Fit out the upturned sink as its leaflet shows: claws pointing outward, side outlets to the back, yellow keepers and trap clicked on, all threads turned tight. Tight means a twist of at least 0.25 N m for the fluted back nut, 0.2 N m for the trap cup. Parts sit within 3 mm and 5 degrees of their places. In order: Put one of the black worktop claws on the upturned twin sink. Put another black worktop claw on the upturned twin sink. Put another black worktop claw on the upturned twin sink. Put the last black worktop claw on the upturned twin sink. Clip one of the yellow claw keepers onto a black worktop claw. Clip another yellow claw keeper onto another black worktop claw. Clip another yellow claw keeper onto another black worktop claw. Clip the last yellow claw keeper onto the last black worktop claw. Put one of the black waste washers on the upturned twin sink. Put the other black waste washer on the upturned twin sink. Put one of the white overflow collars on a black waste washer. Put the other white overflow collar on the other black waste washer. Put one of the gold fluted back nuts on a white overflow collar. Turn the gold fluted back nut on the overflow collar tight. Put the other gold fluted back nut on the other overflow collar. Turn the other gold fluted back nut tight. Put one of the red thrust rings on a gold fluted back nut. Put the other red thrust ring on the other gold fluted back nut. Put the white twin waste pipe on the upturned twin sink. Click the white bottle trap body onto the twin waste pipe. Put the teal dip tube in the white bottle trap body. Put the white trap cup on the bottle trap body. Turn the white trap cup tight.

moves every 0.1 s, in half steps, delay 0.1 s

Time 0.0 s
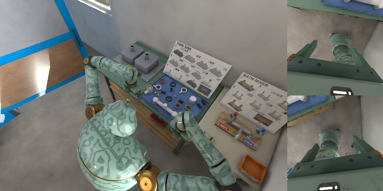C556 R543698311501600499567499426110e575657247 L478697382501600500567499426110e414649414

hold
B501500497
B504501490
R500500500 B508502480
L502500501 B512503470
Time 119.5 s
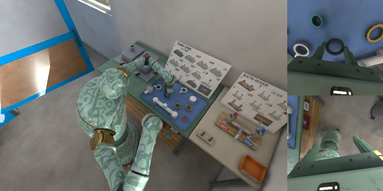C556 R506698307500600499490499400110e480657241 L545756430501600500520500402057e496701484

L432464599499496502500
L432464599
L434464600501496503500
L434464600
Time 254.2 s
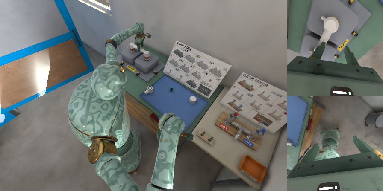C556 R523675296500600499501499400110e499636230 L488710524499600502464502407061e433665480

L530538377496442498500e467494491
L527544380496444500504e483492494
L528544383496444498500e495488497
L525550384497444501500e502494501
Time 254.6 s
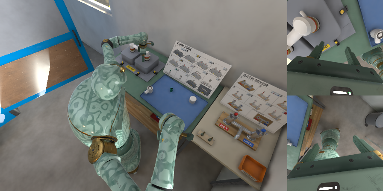C556 R523675296500600499501499400110e499636230 L495719496499600502511502401068e426663478

L528550383497444501500e517496506
L527548385498444499500e527498508
L525550384498444499500e535500510
L525548384498444499500e548504511
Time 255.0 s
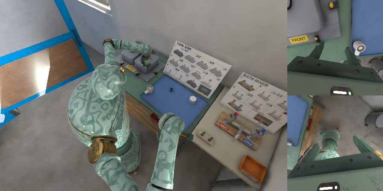C556 R523675296500600499501499400110e499636230 L501730472499600502550502414068e431662480

L525546388498446499500
L523546392497448501500
L520538408497456501500
L518532422498464499500
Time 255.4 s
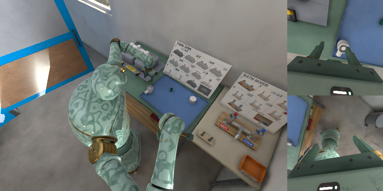C556 R523675296500600499501499400110e499636230 L507740449499600501579502438068e446665482

L513522444498472499500
L509514462498482499500
L503508479500490500500
hold
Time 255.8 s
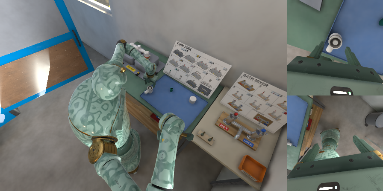C556 R523675296500600499501499400110e499636230 L509744440499600500587501451068e454667481

L499500497
hold
hold
L499512502501500498500
L499530506
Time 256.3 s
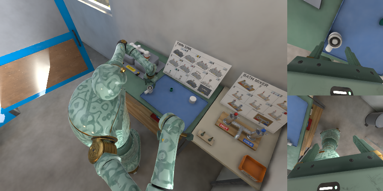C556 R523675296500600499501499400110e499636230 L509744440499600500587501451068e455668481

L499546506499500497500
L501554503
L500550500
L500540500
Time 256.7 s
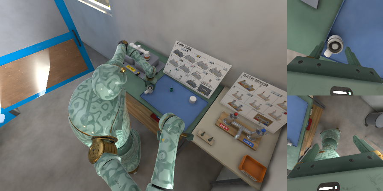C556 R523675296500600499501499400110e499636230 L509754441500600500587500451068e457670481

L498528499
L498520499
L500512500
hold
